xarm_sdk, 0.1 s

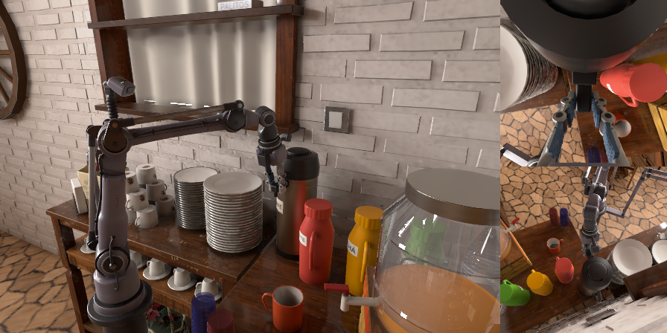R 486 75 1141, 22 15 -96, 55 -84 0, 26. Camera 144 -800 1541, 26 90 -34, 96 -29 -1
arm.set_servo_cartesian([486.2, 75.0, 1141.1, -179.9, -15.4, 33.3])
arm.set_gripper_position(206)

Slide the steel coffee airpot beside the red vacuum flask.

arm.set_servo_cartesian([485.9, 74.0, 1146.1, -179.9, -15.4, 33.3])
arm.set_gripper_position(104)
